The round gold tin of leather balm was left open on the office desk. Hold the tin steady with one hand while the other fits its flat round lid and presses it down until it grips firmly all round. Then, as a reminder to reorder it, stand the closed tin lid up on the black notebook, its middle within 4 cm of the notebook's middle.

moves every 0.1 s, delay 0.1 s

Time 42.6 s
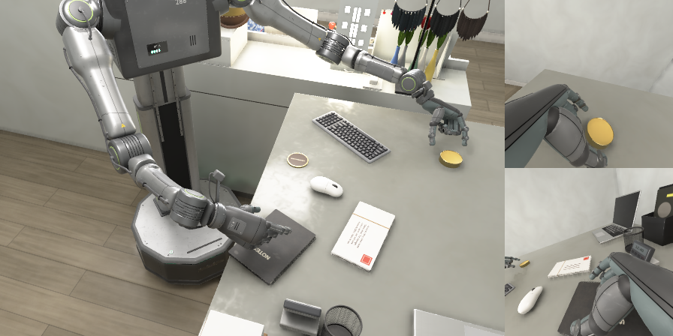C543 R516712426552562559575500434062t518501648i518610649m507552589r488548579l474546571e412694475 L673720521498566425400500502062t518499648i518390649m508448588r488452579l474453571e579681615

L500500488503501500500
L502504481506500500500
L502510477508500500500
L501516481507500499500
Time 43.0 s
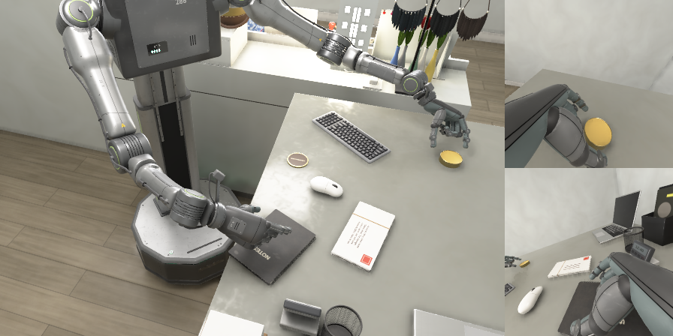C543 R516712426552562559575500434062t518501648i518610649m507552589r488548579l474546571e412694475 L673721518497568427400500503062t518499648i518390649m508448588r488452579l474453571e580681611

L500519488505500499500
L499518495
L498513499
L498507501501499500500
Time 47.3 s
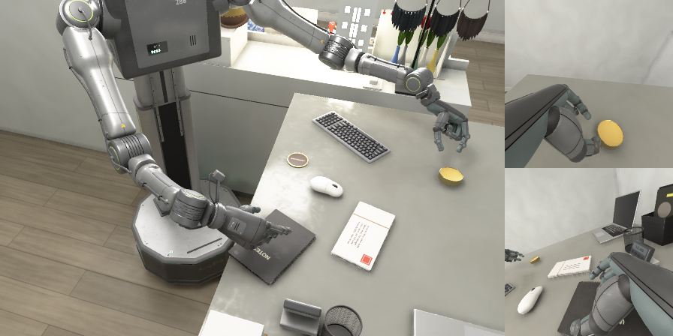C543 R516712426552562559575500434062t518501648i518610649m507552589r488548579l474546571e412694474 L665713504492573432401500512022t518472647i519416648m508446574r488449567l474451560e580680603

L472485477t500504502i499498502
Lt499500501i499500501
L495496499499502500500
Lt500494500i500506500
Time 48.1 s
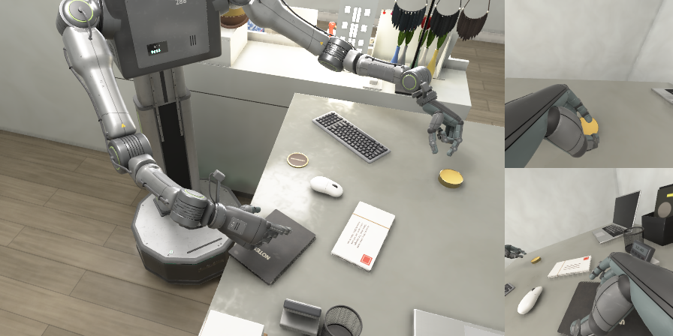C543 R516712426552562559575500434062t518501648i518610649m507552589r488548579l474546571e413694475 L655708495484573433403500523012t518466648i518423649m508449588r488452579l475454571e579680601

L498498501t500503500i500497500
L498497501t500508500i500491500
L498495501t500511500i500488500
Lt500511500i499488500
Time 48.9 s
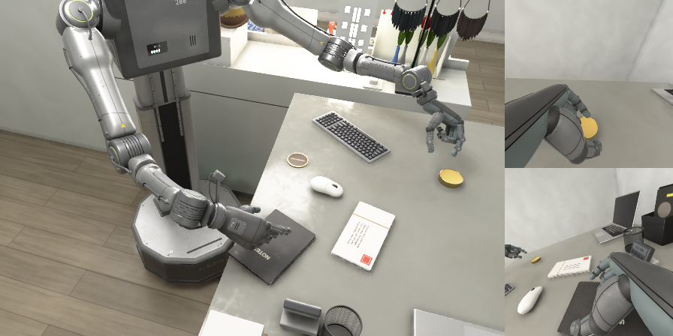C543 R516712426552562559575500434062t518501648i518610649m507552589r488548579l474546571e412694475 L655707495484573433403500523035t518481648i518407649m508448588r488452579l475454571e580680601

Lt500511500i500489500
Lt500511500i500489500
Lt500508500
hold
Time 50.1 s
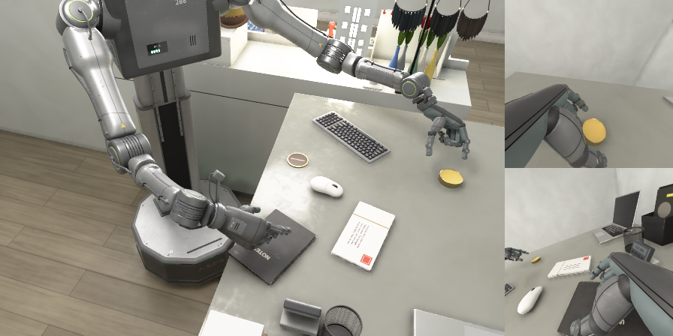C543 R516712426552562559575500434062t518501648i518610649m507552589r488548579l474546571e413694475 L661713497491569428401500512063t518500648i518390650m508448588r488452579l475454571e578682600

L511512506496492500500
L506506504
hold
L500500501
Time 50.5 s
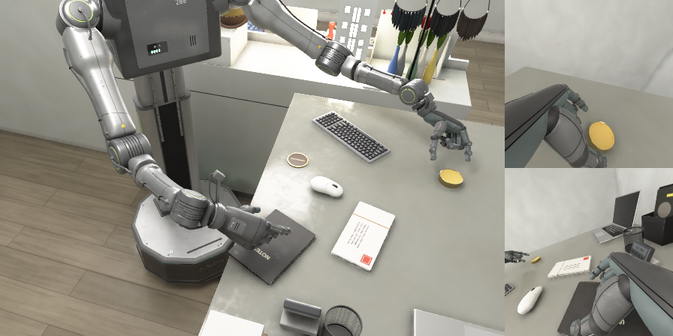C543 R516712426552562559575500434062t518501648i518610649m507552589r488548579l474546571e413694475 L666718498497566425400500504063t518500648i518390650m508448588r488452579l475454571e577684599

hold
hold
hold
L498499496501500500500
L497500491503500500500
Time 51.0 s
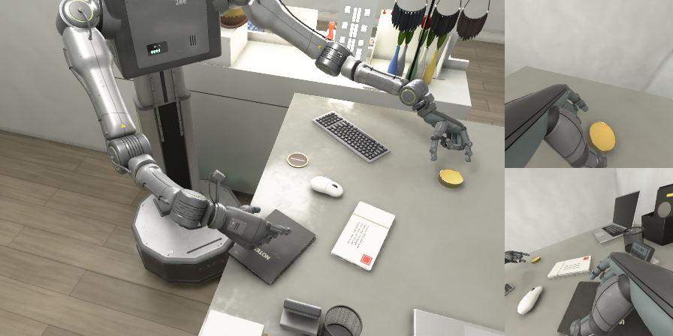C543 R516712426552562559575500434062t518501648i518610649m507552589r488548579l474546571e412694475 L666718498497566424400500503063t518500648i518390650m508448588r488452579l475454571e577684599

L497502484504500499500
L497504479505500499500
L498510477507499499500
L498516478507499500500
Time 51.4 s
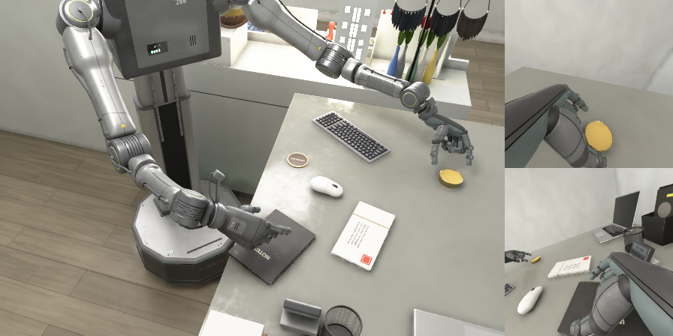C543 R516712426552562559575500434062t518501648i518610649m507552589r488548579l474546571e412694475 L666720494498568427400500503063t518500648i518390650m508448588r488452579l475454571e577683593

L498520484506500500500
L498519492
L497515498
L497510501
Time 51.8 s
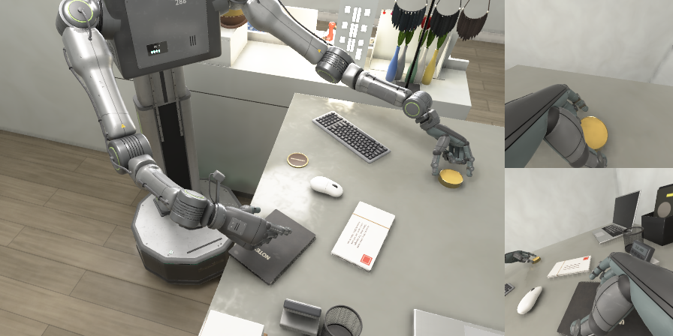C543 R516712426552562559575500434062t518501648i518610649m507552589r488548579l474546571e413694475 L666726488498573432400500503063t518500648i518390650m508448588r488452579l475454571e575681582

L497505501
hold
hold
hold
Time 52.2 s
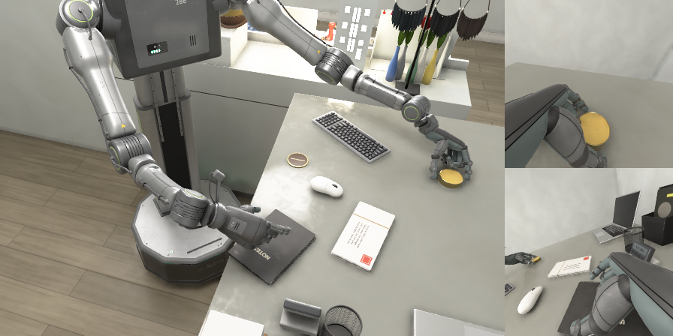C543 R516712426552562559575500434062t518501648i518610649m507552589r488548579l474546571e413694475 L666729488498573432400500503063t518500648i518390650m508448588r488452579l475454571e575682581

hold
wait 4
L498497502
hold
hold
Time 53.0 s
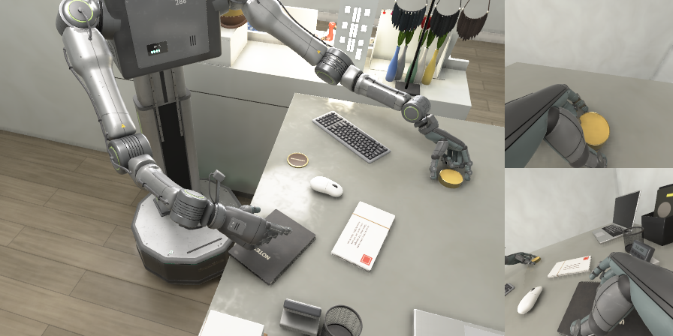C543 R516712426552562559575500434062t518501648i518610649m507552589r488548579l474546571e412694475 L666729488498573432400500503063t518500648i518390650m508448588r488452579l475454571e575682581

hold
L497498501
hold
Lt500496500i500502500
Lt500495500i500503500
Lt500495500i500503500
Lt500495500i500503500
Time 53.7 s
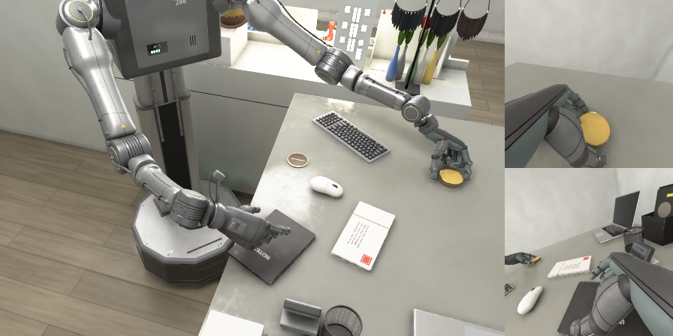C543 R516712426552562559575500434062t518501648i518610649m507552589r488548579l474546571e413694475 L666730488498573432400500503057t518495648i518392650m508448588r488452579l475454571e575682581

Lt500495500i500503500
Lt500495500i500503500
Lt500495500i500503500
Lt500496500i500503500
Lt500496500i500503500
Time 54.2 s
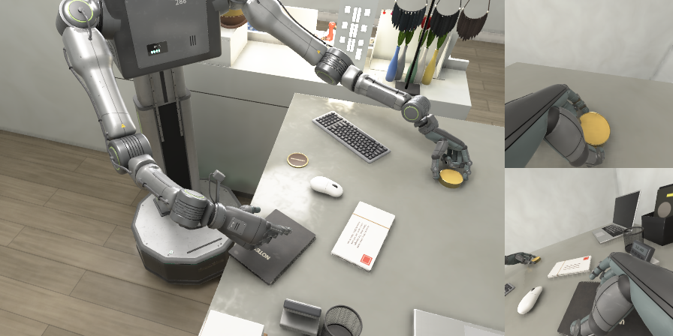C543 R516712426552562559575500434062t518501648i518610649m507552589r488548579l474546571e413694475 L666730488498573432400500503050t518490648i518396650m508448588r488452579l475454571e575682581

Lt500496500i500503500
Lt500496500i500504500
Lt500496500
Lt500498500i500502500
Lt501493500i501506500m500500498r500500498l500500498
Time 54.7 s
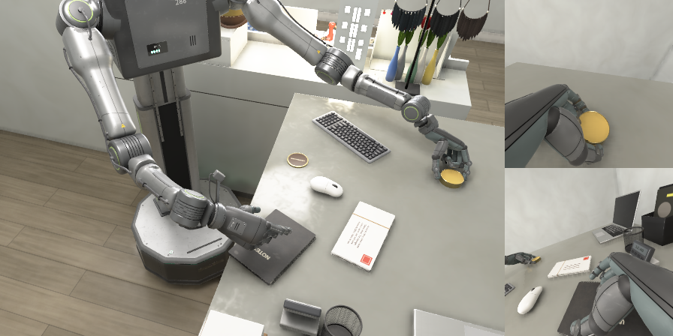C543 R516712426552562559575500434062t518501648i518610649m507552589r488548579l474546571e413694475 L666730488498573432400500503044t518486648i518399649m508448588r488452579l475454571e575682581

Lt501489499i501511499m500500496r500500496l501500497
Lt501489499
L498496501t500487499i500513499m500500496r500500496l501499497
L497493501m500500496r500500497l501499497
L497488501m500500496r500500497l501499497
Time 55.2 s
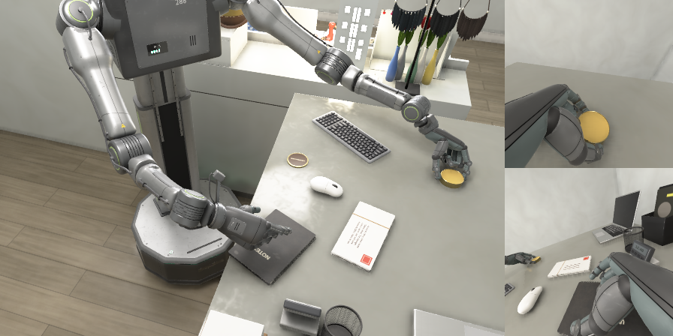C543 R516712426552562559575500434062t518501648i518610649m507552589r488548579l474546571e413694475 L666729488498573432400500503042t518484648i518400649m508448583r488452574l475453567e575682581

L497483501t501487499m500500496r500499497l500499497
L498478501
L498475501i502513500m500500496r500499497l500500497
L498476501
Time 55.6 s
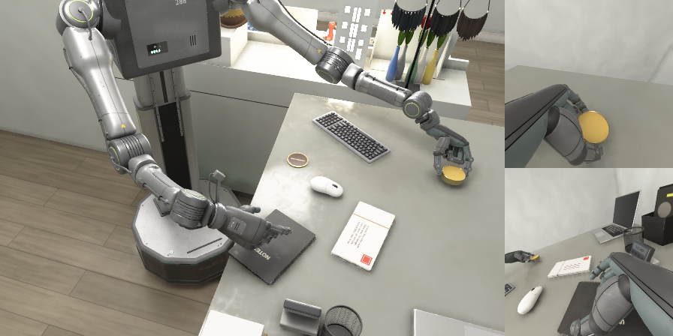C543 R516712426552562559575500434062t518501648i518610649m507552589r488548579l474546571e412694475 L666725488498573432400500503042t517484648i517400649m508448579r488451571l475452564e575681583

L498480501m500499497r500499497l500499498
L498487501
hold
Lm500499499r499498499l500499499
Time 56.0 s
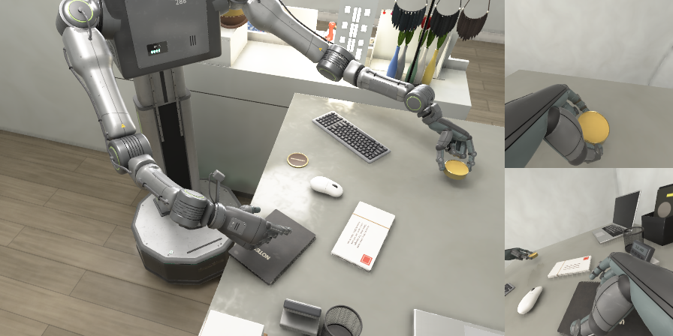C543 R516712426552562559575500434062t518501648i518610649m507552589r488548579l474546571e412694475 L666719488498574432400500503043t517484648i518400649m508447575r489450568l474451561e576680585

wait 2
L497497501
L496496501
L490494499500502500500
L483490495500504500500
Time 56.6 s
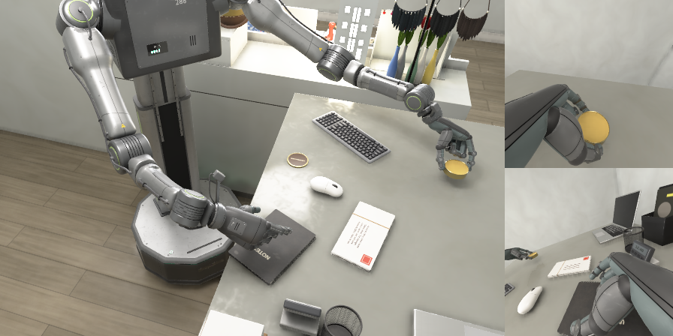C543 R516712426552562559575500434062t518501648i518610649m507552589r488548579l474546571e412694475 L666719488498573432400500503043t517484648i518400649m508446574r488449567l474450561e577680585

L473485491500507500500
L464479488499509500500
L455474484499512500500
L448472482500514500500
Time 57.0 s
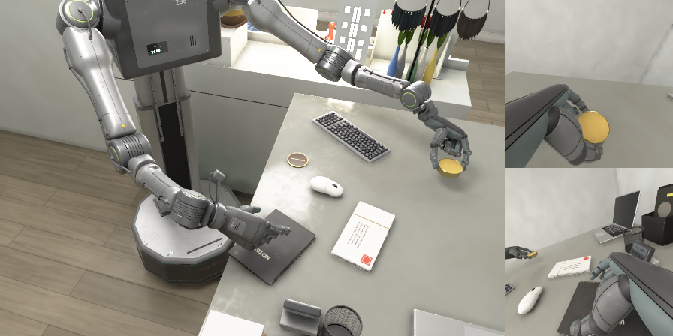C543 R516712426552562559575500434062t518501648i518610649m507552589r488548579l474546571e412694475 L657714485493573432401500511043t517484648i518400649m508446574r488449567l474450561e576682588

L443471480500516500500
L441472479500516500500t502487499i500513499r500500499
L440475479500517500500
L440477478500517501500
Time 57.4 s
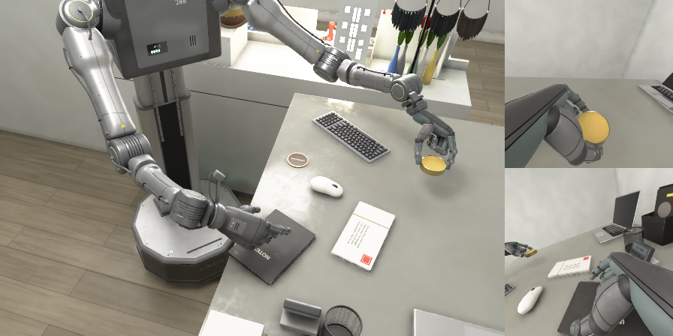C543 R516712426552562559575500434062t518501648i518610649m507552589r488548579l474546571e412694475 L639706478482573435404501527043t518484648i518400649m508446574r488449567l474450561e575685591

L439480478500517501500
L438483477500516501500
L437487477499516500500
L436492476499516500500
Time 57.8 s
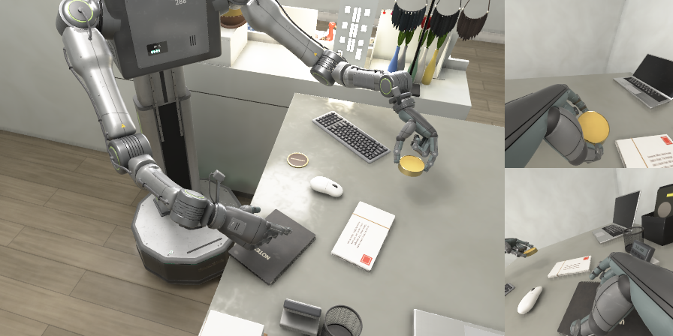C543 R516712426552562559575500434062t518501648i518610649m507552589r488548579l474546571e413694475 L619700471470574439410500544043t518484648i517401649m508446574r488449566l474450560e572688589

L436497477500517500500
L437502477500517501500
L438508477500516501500
L439514477500516501500
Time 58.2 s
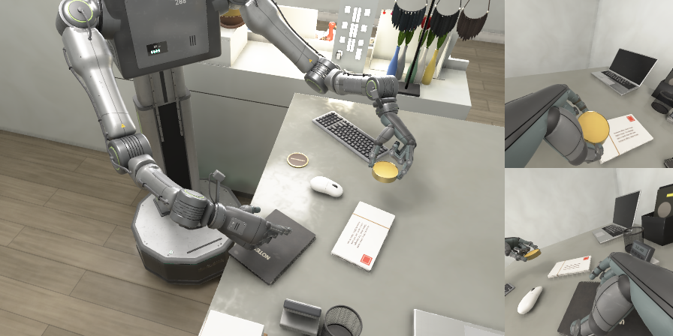C543 R516712426552562559575500434062t518501648i518610649m507552589r488548579l474546571e413694475 L595700463458573446421500562043t518484648i517401649m508446574r488449566l474450560e565694582

L440520478500516500500
L442524478500516500500
L443527479500516500500
L444530479500516500500
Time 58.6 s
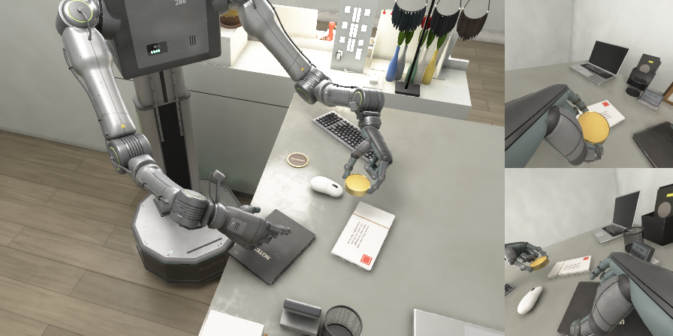C543 R516712426552562559575500434062t518501648i518610649m507552589r488548579l474546571e413694475 L578707456450573454432500573043t518484648i517401649m508446574r488449566l474450560e558699576

L445532480500515500500
L448533481500515500500
L455532484500513500500
L464529487500511500500
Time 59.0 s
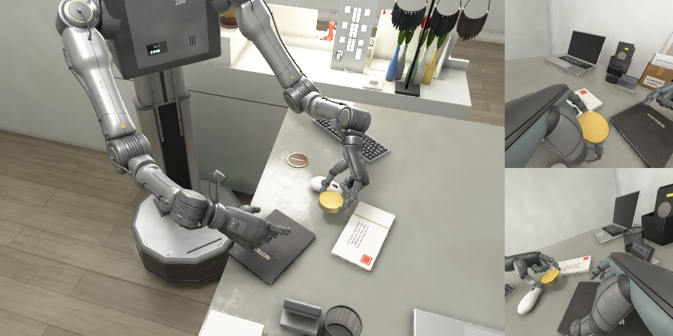C543 R516712426552562559575500434062t518501648i518610649m507552589r488548579l474546571e413694475 L560718450443573463446500584043t518484648i517401649m508446574r488449566l474450560e547705569

L477525492
L487521496
L494515499
L497510501
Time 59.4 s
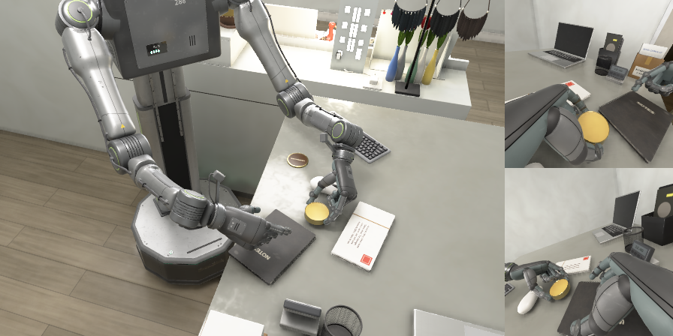C543 R516712426552562559575500434062t518501648i518610649m507552589r488548579l474546571e413694475 L552727447440573468453500588043t518484648i517401649m508446574r488449566l474450560e541708565

L498505501
Lt500487498i502512499
hold
hold
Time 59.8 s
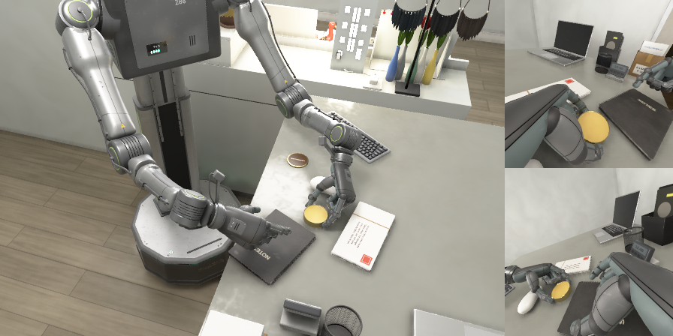C543 R516712426552562559575500434062t518501648i518610649m507552589r488548579l474546571e413694475 L552729447440573468452500588043t518484648i518400649m508446574r488449566l474450560e540708565

hold
hold
L500499500
hold
hold
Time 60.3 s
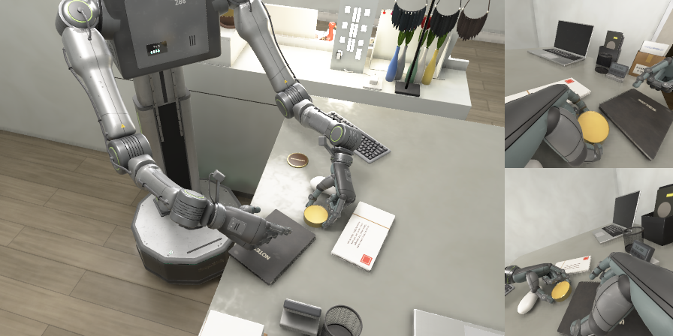C543 R516712426552562559575500434062t518501648i518610649m507552589r488548579l474546571e413694475 L552729447440573468452500588043t517484648i518400649m508446574r488449566l474450560e539708565

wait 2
Lt501494500i500506500
Lt499500500i500501500
Lt500501500i500499500
hold
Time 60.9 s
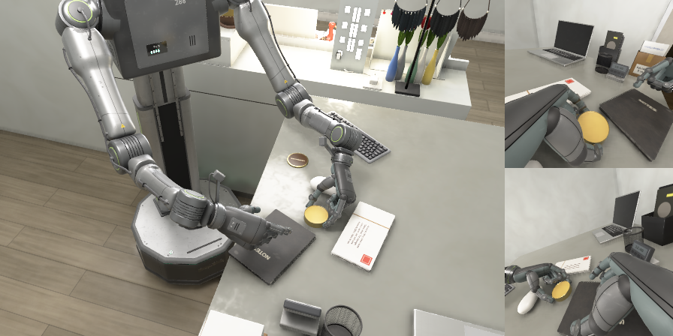C543 R516712426552562559575500434062t518501648i518610649m507552589r488548579l474546571e413694475 L552729447440573468452500588044t517485648i518400649m508446574r488449566l474450560e540708565

Lt500501500i500499500
Li500499500
Lt500505500i500495500m500500501r500500501
Lt501510500i500492500m500501506r500501502l500501502
Lt501512500i500490500m500501507r500503507l501503506
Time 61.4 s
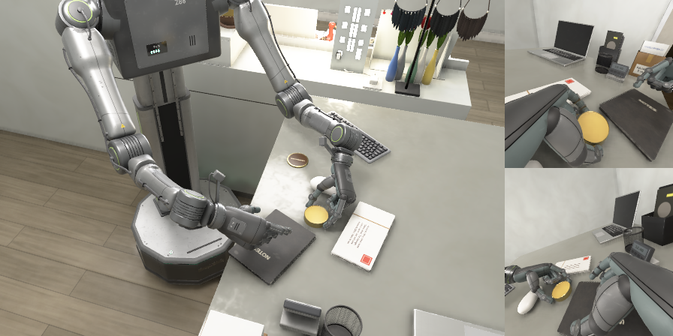C543 R516712426552562559575500434062t518501648i518610649m507552589r488548579l474546571e413694475 L552729447440573468452500588048t517487648i518397649m508446575r488449567l474450560e540708565

Li500494500m500500507r500502505l500502504
L499499501i500499500m500500507r500503505l501502506
Lm500501506r500502504l501501505
R502499503499500500500 L500495501m500501505
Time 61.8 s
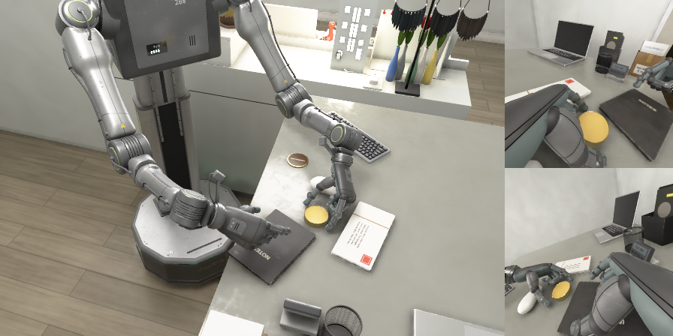C543 R516712426552562559575500434062t518501648i518610649m507552589r488548579l474546571e413694475 L552729447440573468452500588063t518499648i518388649m508447583r488452573l474453566e540708565

R509500505498500501500 L502487503r500500502
R519502510497500503500 L506476507r500499502l500500501
R529504514495500505500 L510468514499499501500
R538506518493500506500 L515465526499497502500r500499502
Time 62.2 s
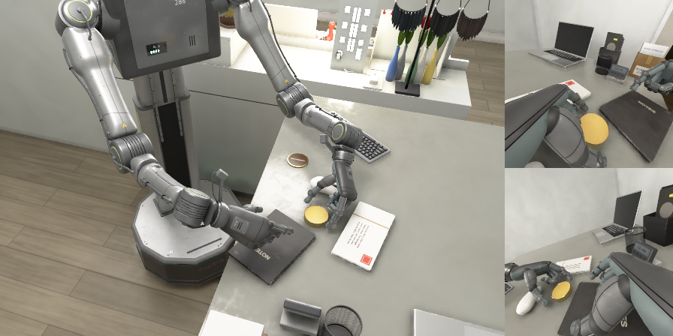C543 R518712427552563558575500434062t518501648i518610649m507552589r488548579l474546571e415693476 L553726447440573468452500588063t517499648i518389649m508448588r488453577l475454570e541708565

R545507521492500507500 L518465538498495503500
R546507522492500507500 L521469549498494503500
R542505520492500506500 L521473555497493504500
R532504516494500505500 L518478559497493504500
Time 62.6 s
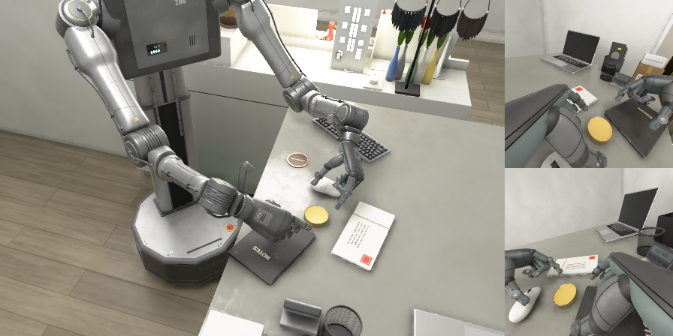C543 R532716432546571553575501434062t518501648i518610649m507552589r488548579l474546571e426689480 L559715458440571463448500585063t518499648i518389649m508448588r488452578l474454570e548707576

R522503511495501503500 L513484562497493504500
R513501507497501502500 L505490563498494504500
L496497565498495504500
L488503564499496503500
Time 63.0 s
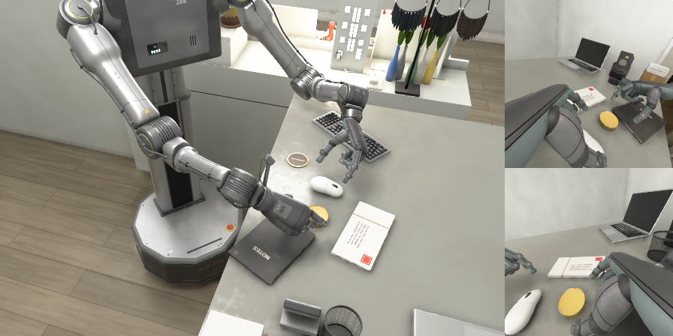C543 R542717436543576549575500434062t518501648i518610649m507552589r488548579l474546571e434685482 L565709478441568456441501580063t518499648i518389649m508448588r488452578l474454570e556707598

L481508562499498502500
L476512560
L471516557
L471517551
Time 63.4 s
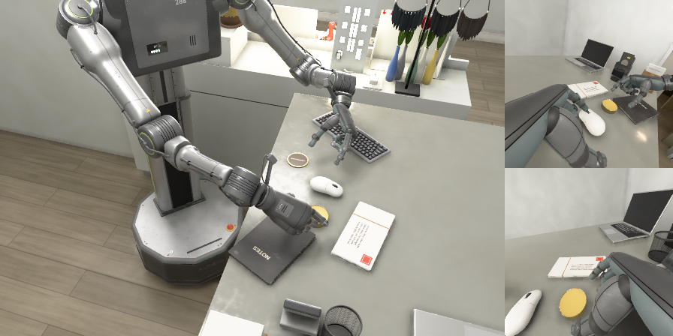C543 R543718437543576548575500433062t518501648i518610649m507552589r488548579l474546571e435685483 L560711498442566453437500578063t518499648i518389649m508448588r488452578l474454570e556708623

L473515543
L478512534
L483508524
L489505516
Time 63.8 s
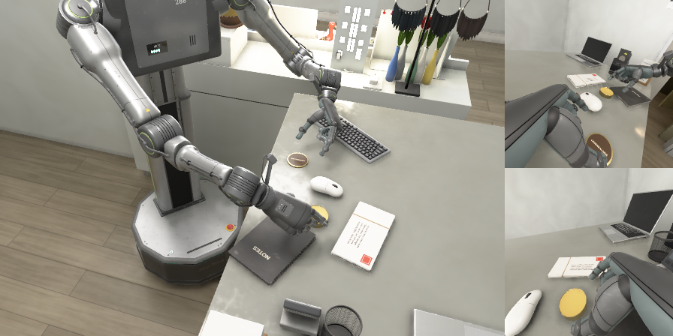C543 R542717437543576548575500433062t518501648i518610649m507552589r488548579l474546571e435684483 L552717513441566453438500578063t518499648i518389649m508448588r488452578l474454570e550708640

hold
hold
hold
hold
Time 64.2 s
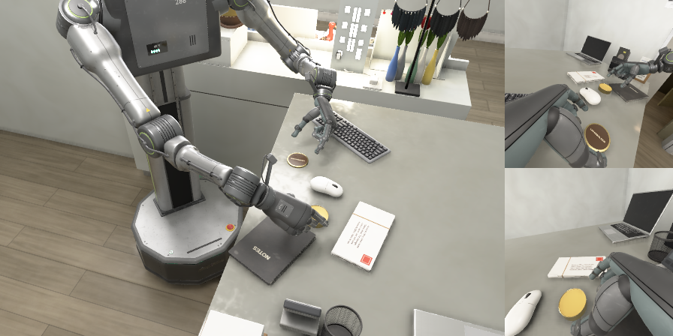C543 R543718437543576548575500433062t518501648i518610649m507552589r488548579l474546571e435684483 L550718517441566453438500578063t518499648i518389649m508448588r488452578l474454570e549708645

hold
hold
hold
R498499502
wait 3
R502500506498500501500 L495501496501500499500
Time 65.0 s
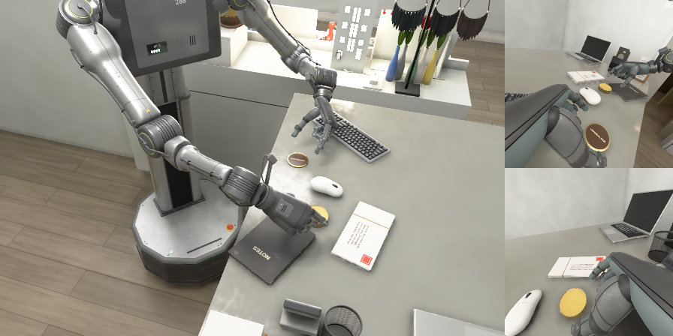C543 R542718437543576548575500433062t518501648i518610649m507552589r488548579l474546571e435685483 L550718517441566453438500578063t518499648i518389649m508448588r488452578l474454570e549708645

R507502511497500502500 L491504491502500497500
R512508518495500504500 L487510486504500495500
R514514521494500505500 L485516484505500494500
R512520519495500505500 L488521487504500494500
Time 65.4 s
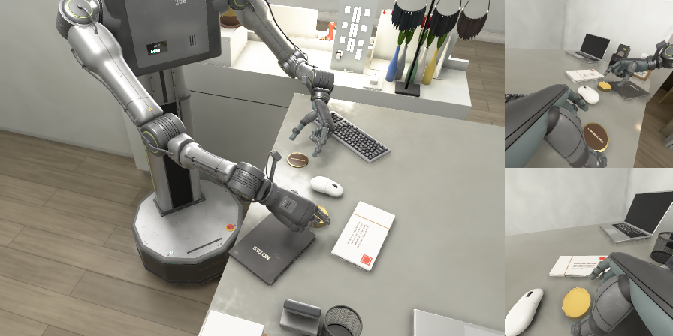C543 R545719440541579545575500433062t518501648i518610649m507552589r488548579l474546571e436685485 L547721514443569455438500578063t518499648i518389649m508448588r488452578l474454570e546711641

R507523513496500504500 L491523492503500495500
R503521507 L495520497502500497500
R500516503 L497515499
R499509502 L498508500
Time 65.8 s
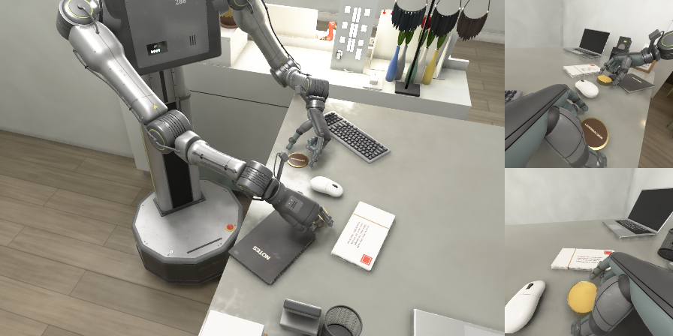C543 R548728444537583542575501433062t518501648i518610649m507552589r488548579l474546571e440686490 L545729512446573458438500579063t518499648i518389649m508448588r488452578l474454570e537719634

hold
R498500501
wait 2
Rt500505501i500498500 L499499500t500495500i500504500
Rt500507501i500496500 Lt500494500i500505500
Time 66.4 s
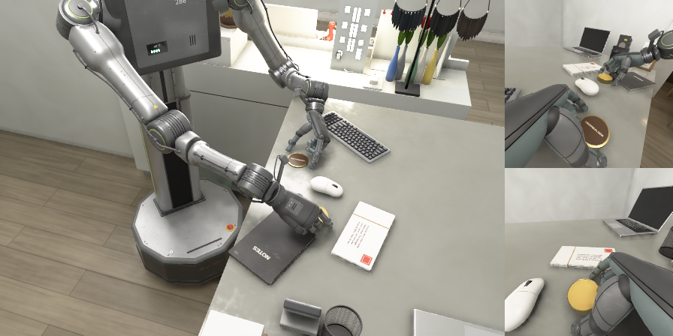C543 R548729444537583542575500433062t518501648i518610649m507552589r488548579l474546571e440686490 L545730512446573458438500579063t518499648i518389649m508448588r488452578l474454570e536719634

Rt500506500 Lt500494500i500505500
Ri500496500 Lt500494500i500505500
Rt500502500i500496500 Lt500494500i500505500
Rt500504500i500496500 Lt500494500i500505500
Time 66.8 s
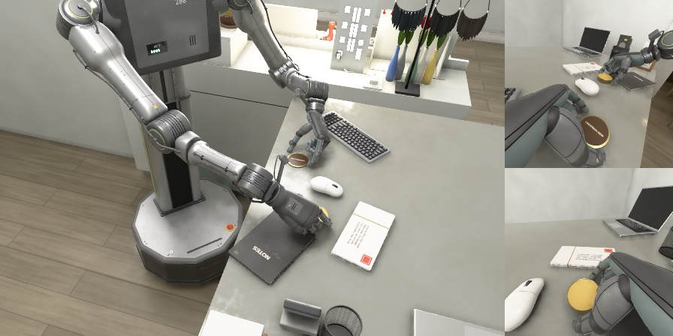C543 R548729444537583542575500433052t518508648i518605649m507552589r488548579l474546571e440686490 L545730511446573458438500579052t518492648i518396649m508448588r488452578l474454570e536719634

Ri500496500 Lt500495500i500505500
Rt500504500i500496500 Lt499495500i500505500
Rt500504500i500496500 Lt499495500i500505500
Rt500504500i500496500 Lt499496500i500505500
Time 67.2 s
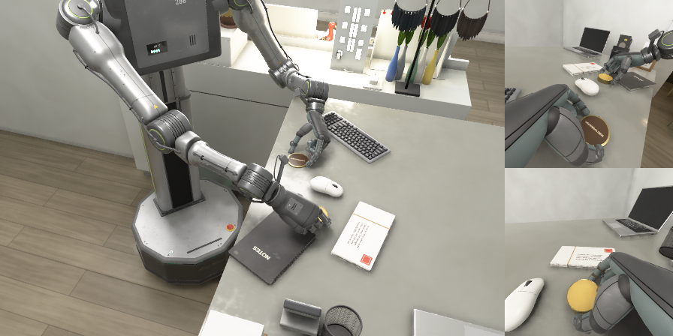C543 R548729444537583542575500433046t518512648i518600649m507552589r488548579l474546571e440686490 L545730511446573458438500579043t519486648i518402649m508448588r488452578l474454570e536719634

Rt500504500i500496500 Lt500496500i500501500
Ri500496500m500500499r500500499l501500499 Lt500496500i500505500m500500499
Rt500509499i500490499m500500496r500500496l501500497 Lt500494500i500507500m500500497r500500497l501499498
Rt501515499i501485499 Lt500493500i500508500m500500496l501499497
Rm500500496r500500496l501500497 L498498501m500500496r500500496
Rt501517498i502484498m500500496r500500497l501501497 L498496501t499492499i500508499m500500497r500499497l500499497
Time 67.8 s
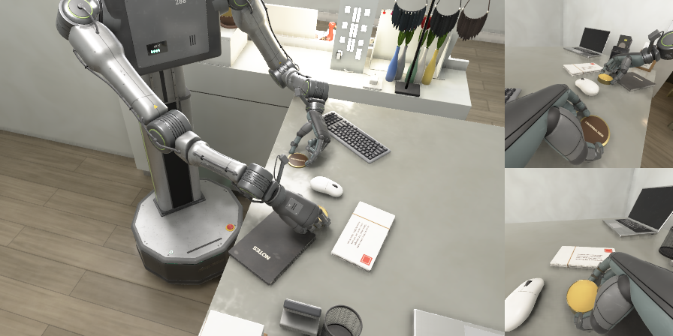C543 R548729444537583542575500433042t518514648i518598649m507552585r488548575l475546568e440686490 L545730511447573458438500579037t519482648i518406649m508448585r488452576l475453568e536719634

Rm500500496r500500497l501501497 L498492501t499491499i500509499m500500497r500499497
Rm500500496r500501497l500501497 L499486500t500492499i501508499m500500497r500499497l500499498
Ri501484499m500500496r500501497l500500497 L499480500t500490499i501509499m500500497r500499497l500500498
L498476500t501489499i501510499m500500497l500499498
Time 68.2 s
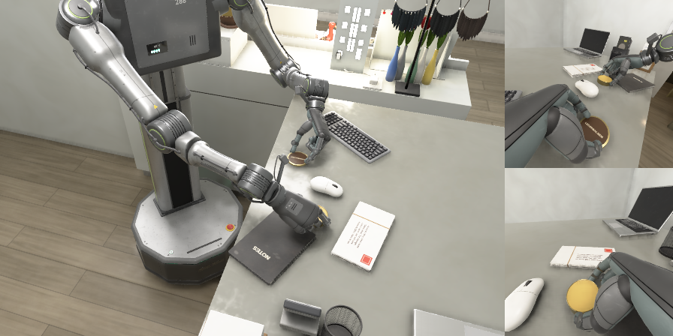C543 R548729444537583542575501433042t518515648i518597649m507552580r488548572l475548565e440686490 L545727511447573458438500578032t518479648i518410649m508448581r488451572l474452565e537719634

Rm500500497r500501497l500501497 L498478501t501488498i501511498m500499497r499499497l500499498
Rm500501497r500501497 L498482500t501487498i501513498m500499497l500499498
L498488500
Rm500501498r500501498l500501499 L499493500t501486498i501514498m500499498r500499498l500500498
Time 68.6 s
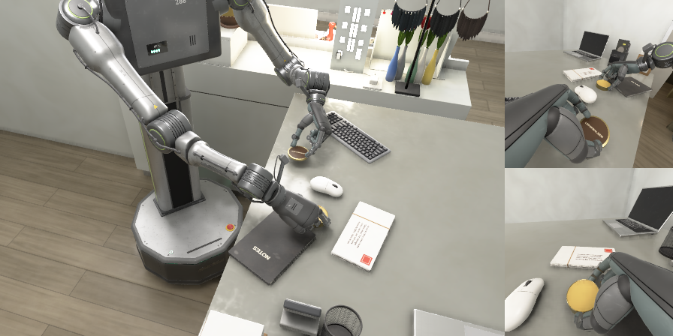C543 R548729444537583542575500433042t518515648i518598649m507552576r488549568l474549561e440686490 L545721511447573458438500578032t518479648i518410649m508447577r488450569l474451563e542716633

hold
hold
Rm500501500r499502499
hold
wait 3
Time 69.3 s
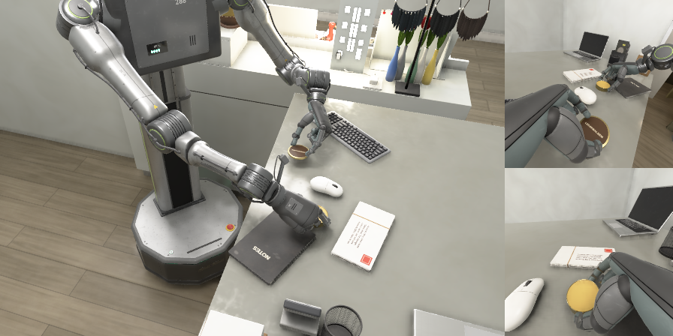C543 R548729444537583542575500433043t518515648i518598649m507554575r488551566l474550561e440686490 L545720511446573458438500579033t518479648i518410649m508446576r488449567l474451561e543715633

L498500501
hold
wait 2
L503493496
L508486491
